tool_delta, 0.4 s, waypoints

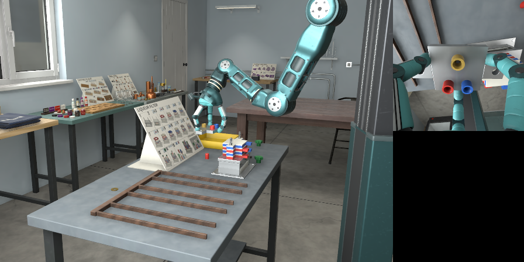R 59 316 1454, 1 100 0, 87 0 49, 83, tips 0 -56 152, 46 27 152, -34 20 152. Base. Camera 1316, 0 22 98, 100 -1 0

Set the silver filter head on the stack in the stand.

R499499499500500500485t500527495i463484490m532484486 B433504416
